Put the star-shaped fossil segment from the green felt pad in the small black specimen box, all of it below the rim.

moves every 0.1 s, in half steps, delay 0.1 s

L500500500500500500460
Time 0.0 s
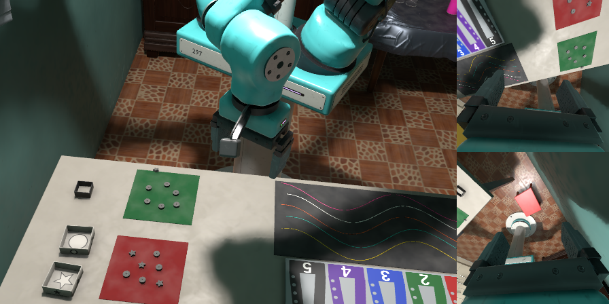C543 R389631476500600500416500554094 L514645398500600500416500554094

L490506509500500500460
L474514522500500500460
L454526539500500500460
L436536556500500500460
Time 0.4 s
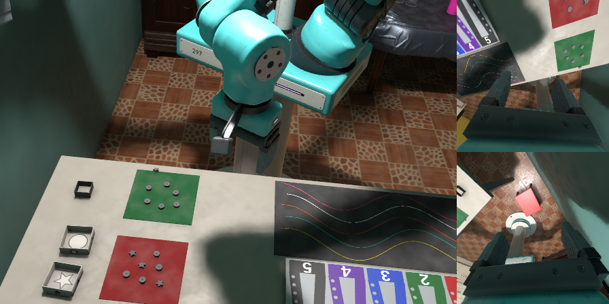C543 R389631476500600500416500554094 L510647401500600500416500554069

L427542563500500500460
L429546564500500500466
L427552563
L429556562
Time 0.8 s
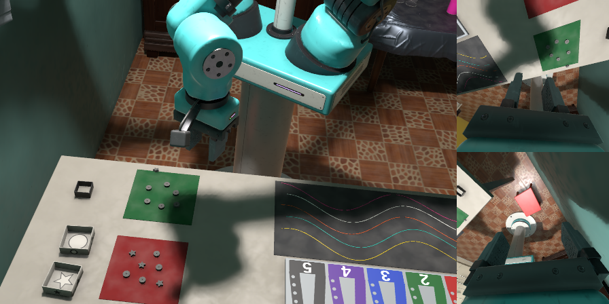C543 R389631476500600500416500554094 L493658416500600500416500554028

L433560559
L436564556
L440570551
L447576545
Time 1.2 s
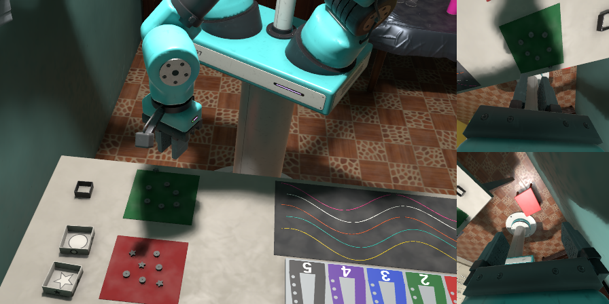C543 R389631476500600500416500554094 L480670427500600500416500554021

L460570533
L473560524
L485542515
L493526508
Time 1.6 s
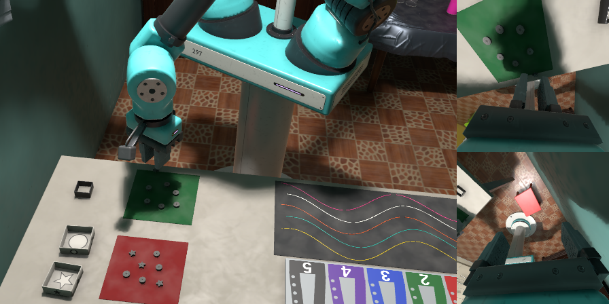C543 R389631476500600500416500554094 L472685435500600500416500554021

L497510501
hold
hold
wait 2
L500512500
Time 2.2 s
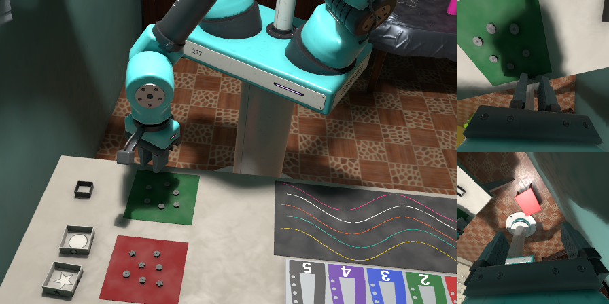C543 R389631476500600500416500554094 L471687435500600500416500554021

L500524500
L500526500
L500520500
L500516500
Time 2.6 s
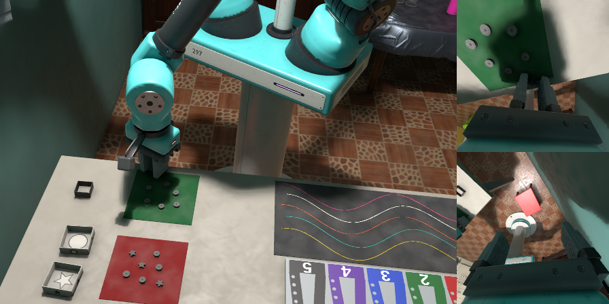C543 R389631476500600500416500554094 L471691435500600500416500554021

L500510500
hold
hold
L500500500500500500496
hold
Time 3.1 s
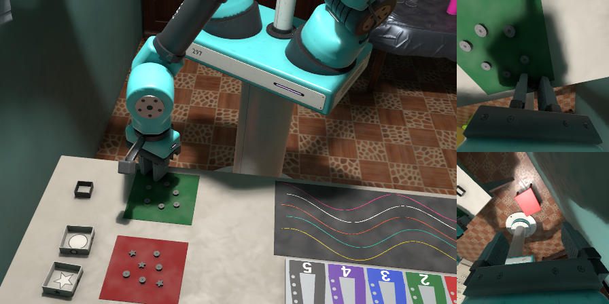C543 R389631476500600500416500554094 L471693435500600500416500554021

hold
L500500500500500500496
hold
L500500500500500500497
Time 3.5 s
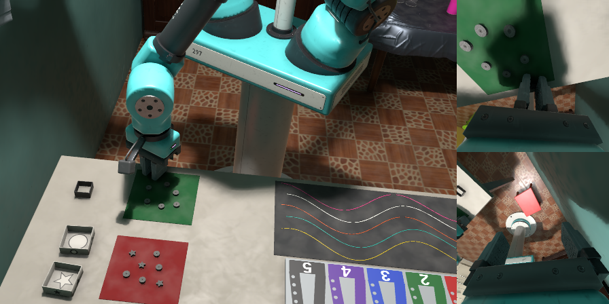C543 R389631476500600500416500554094 L471693435500600500416500554013

hold
L500500500500500500497
hold
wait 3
L500488500
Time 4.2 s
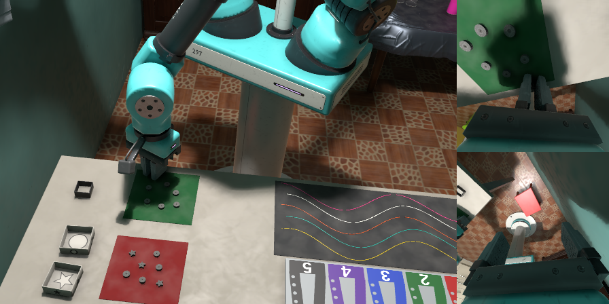C543 R389631476500600500416500554094 L471693435500600500416500554011

L496476498
L483466493
L464464483
L437468470
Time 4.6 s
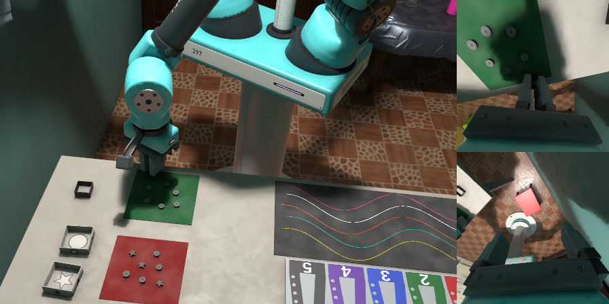C543 R389631476500600500416500554094 L469687434500600500416500554011

L413478458
L404490454
L405500457
L416508461
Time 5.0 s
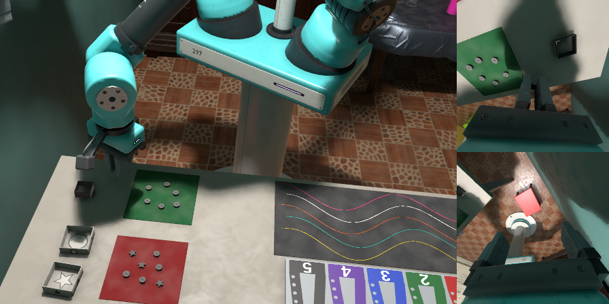C543 R389631476500600500416500554094 L450683425500600500416500554011

L437512470500500500500
L459512479
L479510489
hold
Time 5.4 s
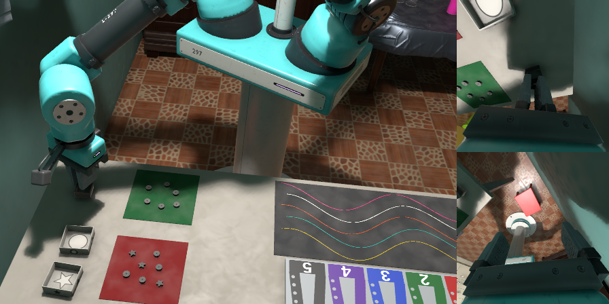C543 R389631476500600500416500554094 L439685419500600501416500554011

L498502499
hold
L500500500
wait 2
L500508500
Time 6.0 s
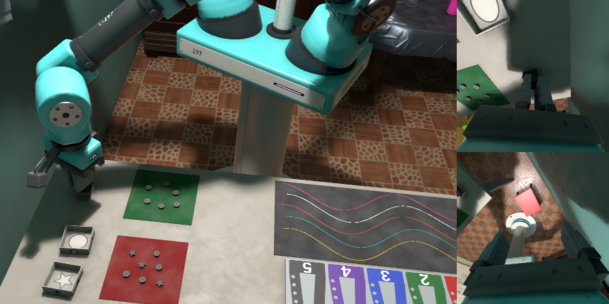C543 R389631476500600500416500554094 L438686419500600500416500554011

L500518500
L500518500
L500512500
hold
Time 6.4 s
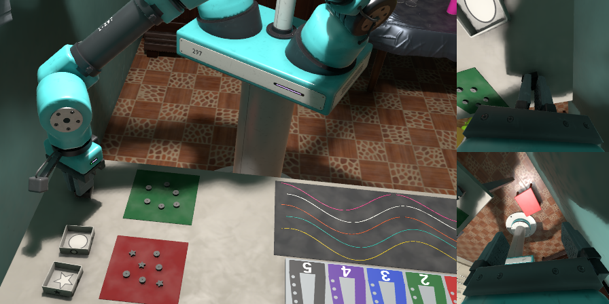C543 R389631476500600500416500554094 L438689419500600500416500554011

hold
hold
L500500500500500500510
hold
hold
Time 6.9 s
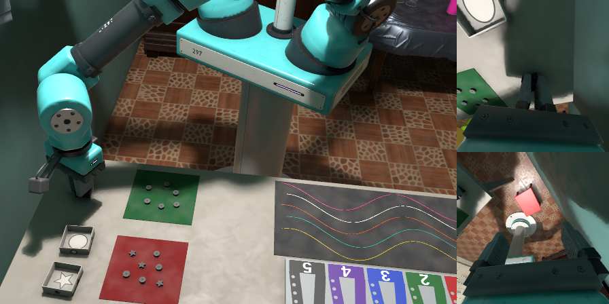C543 R389631476500600500416500554094 L438689419500600500416500554013

hold
L500488500500500500529
L502470501
L503444503
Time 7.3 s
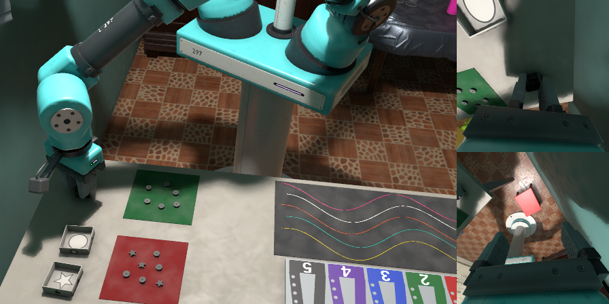C543 R389631476500600500416500554094 L438687419500600500416500554034

L507420505
L508414506
L510428508
L508450507
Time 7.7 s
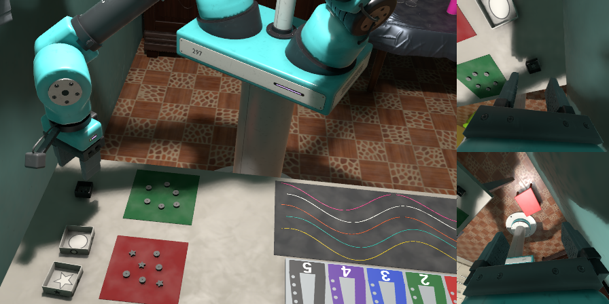C543 R389631476500600500416500554094 L439673420500600500416500554050

L505478504
hold
L500500500
hold
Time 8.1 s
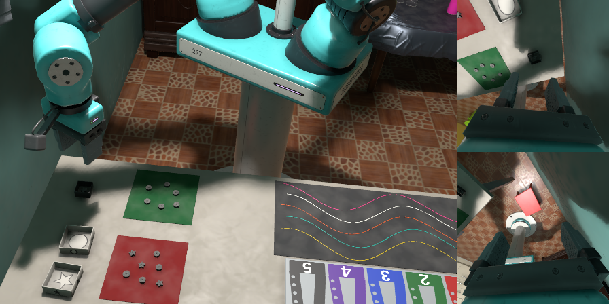C543 R389631476500600500416500554094 L440666421500600500416500554050

hold
hold
hold
hold
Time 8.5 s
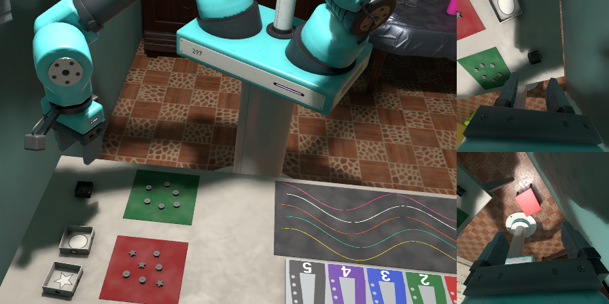C543 R389631476500600500416500554094 L440666421500600500416500554050

hold
hold
